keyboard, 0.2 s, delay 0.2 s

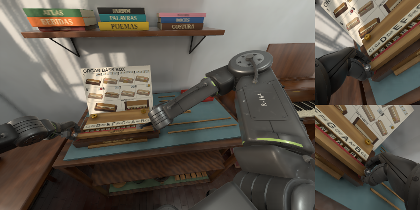R -15 439 342, 1 100 0, -14 0 99, 17, tips 13 25 104, 20 55 105, 5 55 105, -9 36 47, -18 35 43. L -391 438 289, 0 100 0, 15 0 -99, 17, tips 12 -26 104, 19 -55 105, 5 -56 104, -8 -36 47, -18 -35 43. Base. Head -24 40. Camera 519, 0 64 76, 100 0 0

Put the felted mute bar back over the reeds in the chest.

R> z2 thumb -1 -9 2 index 0 5 1 middle 0 6 2 L> z2 thumb -1 9 3 index 0 -5 1 middle 0 -5 2
